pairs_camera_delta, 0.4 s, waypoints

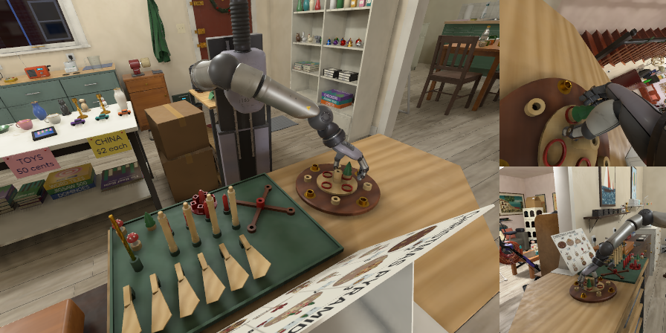R 308 18 740, 7 85 53, 92 15 -36, 55, tips 12 5 105, 18 72 105, 3 73 106, -11 73 102. Base. Camera 485, -7 -84 -54

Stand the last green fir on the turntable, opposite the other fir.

position x=-4 y=-38 z=-24 grip=+1 thumb thumb_x=+0 thumb_y=+0 thumb_z=+0 index index_x=+0 index_y=+0 index_z=+0 middle middle_x=+0 middle_y=+0 middle_z=+0 ring ring_x=+0 ring_y=+0 ring_z=+0 | base forward=+0 left=+0 turn_left=+0.0
